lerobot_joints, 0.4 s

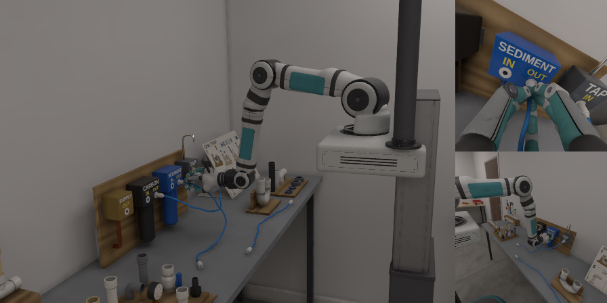R joints 14 73 97 -14 -72 121, 752 -115 199, 99 -1 -14, -7 -88 -47, 3, tips 0 -7 144, 8 -1 144, 5 9 145, -5 10 145, -10 -4 146. Torso joints 937. Base. Camera -102 1436 711, 39 -90 -22, -92 -39 -4
{"j1.pos": 14.2, "j2.pos": 72.5, "j3.pos": 96.9, "j4.pos": -14.3, "j5.pos": -71.8, "j6.pos": 120.7, "grip.pos": 2, "thumb_x.pos": 0.0, "thumb_y.pos": -6.6, "thumb_z.pos": 144.3, "index_x.pos": 7.9, "index_y.pos": -0.7, "index_z.pos": 144.3, "middle_x.pos": 4.7, "middle_y.pos": 8.8, "middle_z.pos": 144.6, "ring_x.pos": -5.3, "ring_y.pos": 10.3, "ring_z.pos": 144.5, "little_x.pos": -10.0, "little_y.pos": -4.5, "little_z.pos": 145.7, "t1.pos": 937.0, "forward.pos": 0.0, "left.pos": 0.0, "turn_left.pos": 0.0}

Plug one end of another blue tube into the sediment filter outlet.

{"j1.pos": 13.9, "j2.pos": 73.2, "j3.pos": 94.2, "j4.pos": -14.2, "j5.pos": -70.1, "j6.pos": 121.0, "grip.pos": 33, "thumb_x.pos": 0.0, "thumb_y.pos": 28.8, "thumb_z.pos": 108.4, "index_x.pos": -36.2, "index_y.pos": 11.8, "index_z.pos": 86.8, "middle_x.pos": -20.9, "middle_y.pos": -29.2, "middle_z.pos": 88.1, "ring_x.pos": 21.2, "ring_y.pos": -28.7, "ring_z.pos": 89.0, "little_x.pos": 34.9, "little_y.pos": 12.0, "little_z.pos": 86.2, "t1.pos": 936.7, "forward.pos": -0.2, "left.pos": 0.0, "turn_left.pos": 0.0}
